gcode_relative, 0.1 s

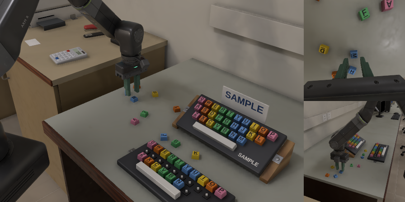R 583 -198 40, 0 0 -100, -88 48 0, 30. Base. Camera -381 -640 654, 79 30 -53, 35 -94 0

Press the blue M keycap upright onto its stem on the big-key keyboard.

G91 G1 X0.2 Y0.1 Z-6.2
